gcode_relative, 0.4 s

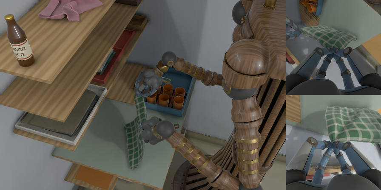R 560 -37 348, 53 27 -80, 19 88 43, 10, tips 0 -21 175, 7 -4 176, 0 8 177, -7 -3 175. L 445 207 348, 41 -45 -79, -86 11 -51, 0, tips 0 10 179, 10 0 179, 0 -10 179, -9 0 177. Base. Camera 206 1070 1594, 19 -65 -74, -96 -27 -2

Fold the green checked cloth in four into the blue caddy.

T1 G91 G1 X-48.3 Y-22.7 Z-58.4 A-3.7 B7.3 C-0.7 S0.0
T2 G91 G1 X-48.2 Y-22.7 Z-58.0 A3.4 B11.2 C-4.6 S0.0
M100 (base) 0.3 0.0 0.0
